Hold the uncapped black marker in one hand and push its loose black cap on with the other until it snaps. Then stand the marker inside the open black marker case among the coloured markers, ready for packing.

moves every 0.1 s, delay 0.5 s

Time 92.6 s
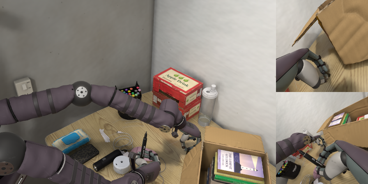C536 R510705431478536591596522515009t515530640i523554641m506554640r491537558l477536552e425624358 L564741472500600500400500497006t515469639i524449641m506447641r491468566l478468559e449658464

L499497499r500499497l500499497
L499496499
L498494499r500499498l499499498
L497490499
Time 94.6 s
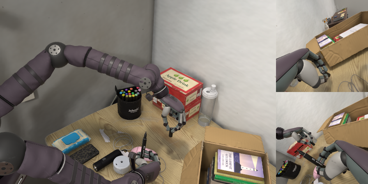C536 R510705431478536591596522515009t515531639i524554641m507555641r491537558l477536552e425624358 L537697462496598478404502528006t515469640i523450641m506447641r491464558l477465552e424626486

L467469476491512501500
L471485477492509501500
L480496484495506502500
L490499491497503501500
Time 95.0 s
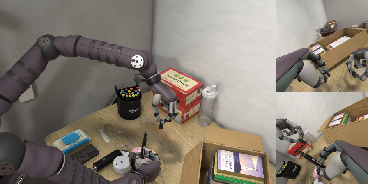C536 R510705431478536591596522515009t515531639i524554641m507555641r491537558l477536552e425624358 L525679454491594468410506543006t515469640i523450641m506447641r491464558l477465552e416621490

hold
hold
hold
L496502498500499498500
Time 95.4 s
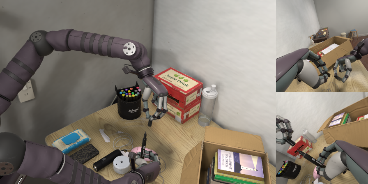C536 R510705431478536591596522515009t515531639i524554641m507555641r491537558l477536552e425624358 L515671446486591461416509553005t514469639i524450640m506447641r491464558l477465552e411619492

L494505497500498495500
L493508497
Rt502512496m499494497 L495508496
L497508496
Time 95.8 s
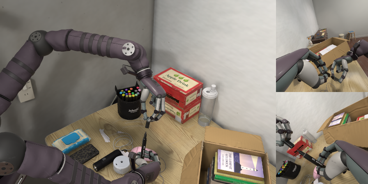C536 R510705431478536591596522515009t515531639i524554641m507555641r491537558l477536552e425624358 L515672446485591461416509553005t514469639i524450640m506447641r491464558l477465552e411619492

L498507496
L498504497
hold
hold
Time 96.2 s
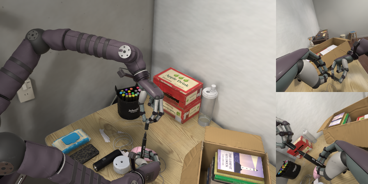C536 R510705431478536591596522515009t515531639i524554641m506555641r491537558l477536552e425624358 L513674445490591460415513552005t514469639i524450640m506447641r491464558l477465552e407618493

hold
L499500498
L500501497
Lt501488497m500508496
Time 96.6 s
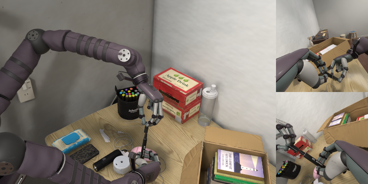C536 R510705431478536591596522515009t515531639i524554641m506555640r491537558l477536552e425624358 L513676444490591460415513552005t514469639i524450640m506447641r491464558l477465552e408618494

hold
hold
L499499500
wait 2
L498500499
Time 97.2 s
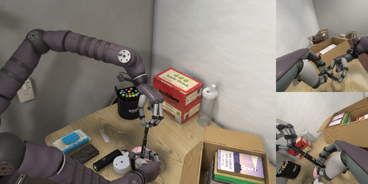C536 R510705431478536591596522515009t515531639i524554641m506555640r491537558l477536552e425624358 L513677444490591460415513552005t514469639i524450640m506447640r491464558l477465552e408618494

hold
L498501499
L498501498
L498502498
L498503497
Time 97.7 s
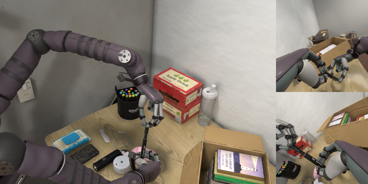C536 R510705431478536591596522515009t515531639i524554641m506555640r491537558l477536552e425624358 L514677444490591460415513552005t514469639i524450640m506447640r491464558l477465552e408618494

hold
hold
hold
Rt501515496i499491496m500493497l500499501
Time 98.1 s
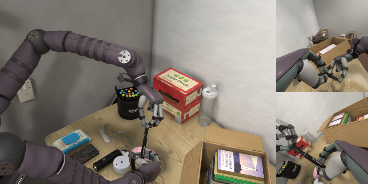C536 R510705431478536591596522515009t515531639i524554641m506555640r491537558l477536552e425624358 L513678444490591460415513552005t514469639i524450640m506447640r491464558l477465552e408619494

Rt502524492i498487494m500488494r500499500
Rt503528490i497485493m500486493
Rm499486493
Rt503528489r500501500
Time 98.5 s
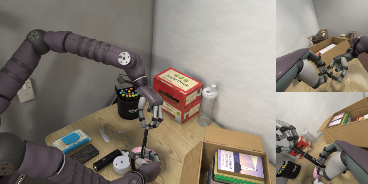C536 R510705431478536591596522515009t515531639i524554641m506555640r491537558l477536552e425624358 L513679443490591460415513552005t514469639i524450640m506447640r491464558l477465552e408619494

hold
hold
L498503497t503481494i498508497m500511494l500500501
L498508496t503476491i497511495m500514492
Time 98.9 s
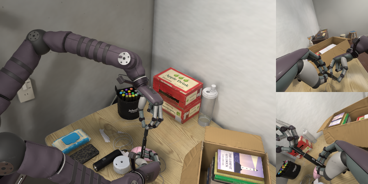C536 R510705431478536591596522515008t515531639i524554640m507554640r491536558l477535553e425624358 L513679443490591460415513552005t514469639i524450640m506447640r491464558l477465552e408619494

L497511494t503475491
L497511494m499515492
L497510494i497511495l500500499
L497510495
